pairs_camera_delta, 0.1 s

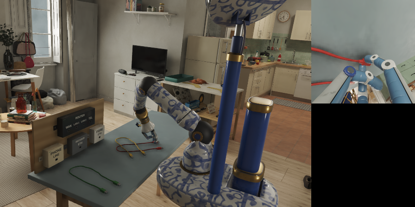R -14 241 1681, 34 86 39, 89 -42 17, 21, tips 0 29 102, 12 5 147, -12 5 147. Base. Camera 710, 8 -96 -27

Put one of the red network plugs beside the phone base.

position x=+15 y=-17 z=+21 rotation rx=+0.3 ry=-4.3 rz=-1.2 grip=-15 thumb thumb_x=+0 thumb_y=+0 thumb_z=+0 index index_x=-18 index_y=-2 index_z=-9 middle middle_x=+18 middle_y=-3 middle_z=-9 | base forward=+0 left=+0 turn_left=+0.0
